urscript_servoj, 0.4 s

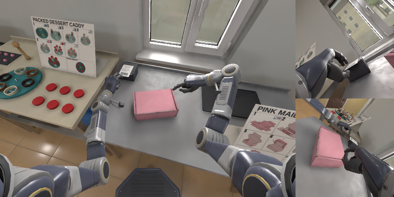R joints 12 38 13 70 45 -104 -79, 546 -207 885, 9 23 -97, 34 91 24, 0, tips 32 78 95, 29 109 122, 5 40 64, -10 38 59, -22 38 55. L joints -8 18 20 63 113 -28 -120, 672 176 851, 81 -21 -55, -54 13 -83, 21, tips 15 -30 124, 23 -66 125, 6 -66 124, -10 -40 65, -21 -39 59. Torso joints 580. Base. Head 0 54. Camera 107 0 1431, 59 0 -81, 0 -100 0
servoj([0.2077, 0.6651, 0.2304, 1.2234, 0.7768, -1.8120, -1.3781]) # right
rq_move(255) # right
set_thumb([0.032, 0.078, 0.095]) # right
set_index([0.029, 0.109, 0.122]) # right
set_middle([0.005, 0.040, 0.064]) # right
set_ring([-0.010, 0.038, 0.059]) # right
set_little([-0.022, 0.038, 0.055]) # right
servoj([-0.1324, 0.3087, 0.3434, 1.0928, 1.9753, -0.4867, -2.1003]) # left
rq_move(199) # left
set_thumb([0.015, -0.030, 0.124]) # left
set_index([0.023, -0.066, 0.125]) # left
set_middle([0.006, -0.066, 0.124]) # left
set_ring([-0.010, -0.040, 0.065]) # left
set_little([-0.021, -0.039, 0.059]) # left
set_torso([0.580])
set_base([0.000, 0.000, 0.0000])
set_head([-0.0010, 0.9421])

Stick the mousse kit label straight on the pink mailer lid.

servoj([0.2077, 0.6637, 0.2308, 1.2271, 0.7777, -1.8139, -1.3770]) # right
set_index([0.029, 0.110, 0.122]) # right
set_middle([0.005, 0.040, 0.065]) # right
set_little([-0.022, 0.037, 0.055]) # right
servoj([-0.1546, 0.5126, 0.4828, 0.7227, 2.1916, -0.6779, -2.4915]) # left
rq_move(212) # left
set_thumb([0.015, -0.032, 0.124]) # left
set_index([0.024, -0.063, 0.125]) # left
set_middle([0.006, -0.065, 0.125]) # left
set_ring([-0.010, -0.040, 0.066]) # left
set_little([-0.021, -0.039, 0.058]) # left
set_base([0.000, 0.000, 0.0003])
